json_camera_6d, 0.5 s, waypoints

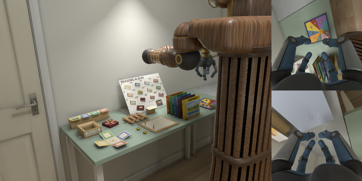R 988 -54 1875, 26 76 59, -77 -21 61, 24, tips 0 -22 179, 22 0 179, 0 22 179, -22 0 179. L 560 -119 1711, 22 79 58, 88 9 -46, 62, tips 0 41 179, 40 0 179, 0 -41 179, -40 0 179. Camera 646, -5 -96 -27
{"right": {"position": [0.988, -0.054, 1.875], "rotation": [-0.587, 0.610, -0.532, -0.766, -0.208, 0.608], "gripper": 0.024, "thumb": [0.000, -0.022, 0.179], "index": [0.022, 0.000, 0.179], "middle": [0.000, 0.022, 0.179], "ring": [-0.022, 0.000, 0.179]}, "left": {"position": [0.560, -0.119, 1.711], "rotation": [0.415, -0.611, 0.674, 0.883, 0.094, -0.459], "gripper": 0.062, "thumb": [0.000, 0.041, 0.179], "index": [0.040, 0.000, 0.179], "middle": [0.000, -0.041, 0.179], "ring": [-0.040, 0.000, 0.179]}}

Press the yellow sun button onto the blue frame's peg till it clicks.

{"right": {"position": [0.988, -0.053, 1.875], "rotation": [-0.587, 0.610, -0.531, -0.766, -0.208, 0.608], "gripper": 0.024, "thumb": [0.000, -0.022, 0.179], "index": [0.022, 0.000, 0.179], "middle": [0.000, 0.022, 0.179], "ring": [-0.021, 0.000, 0.179]}, "left": {"position": [0.550, -0.148, 1.694], "rotation": [0.405, -0.652, 0.641, 0.883, 0.098, -0.458], "gripper": 0.062, "thumb": [0.000, 0.041, 0.179], "index": [0.040, 0.000, 0.179], "middle": [0.000, -0.040, 0.179], "ring": [-0.040, 0.000, 0.179]}}
